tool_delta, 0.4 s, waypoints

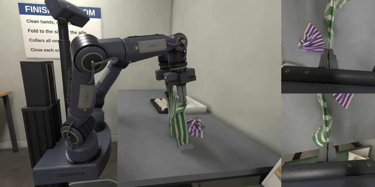R 176 159 595, 21 98 4, 96 -22 15, 2. L 153 159 745, 21 98 3, -97 21 -14, 2. Base. Camera 401, 0 22 97, 100 -1 0

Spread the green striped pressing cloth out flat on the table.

R504460542507499500501 L484548541492499500501 B500500500
